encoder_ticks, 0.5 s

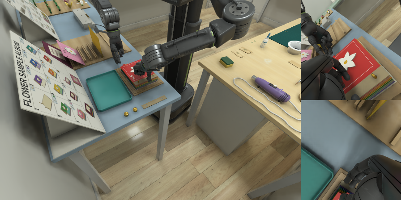R joints 84 20 -109 98 -103 51 11, 485 53 857, 28 78 -57, -19 -54 -82, 18, tips 12 24 105, 20 54 105, 5 55 106, -8 34 55, -18 33 50. L joints 70 57 -90 89 118 -62 -82, 467 232 850, 0 0 -100, 17 98 0, 18, tips 14 -18 91, 14 -61 92, 5 -37 62, -8 -34 55, -18 -33 50. Torso joints 725. Base. Camera 845 656 1368, -45 -46 -77, -72 69 1
3004,2278,803,3159,874,2632,2179,18,12,24,105,20,54,105,5,55,106,-8,34,55,-18,33,50,2845,2701,1019,3065,3385,1340,1119,18,14,-18,91,14,-61,92,5,-37,62,-8,-34,55,-18,-33,50,725,0,0,2048

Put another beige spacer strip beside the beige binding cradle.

2987,2260,795,3153,852,2627,2203,18,12,24,104,20,54,105,5,54,105,-8,34,55,-18,33,49,2845,2702,1019,3066,3385,1340,1120,18,14,-18,91,14,-61,92,5,-37,62,-8,-34,55,-17,-33,50,725,0,0,2048
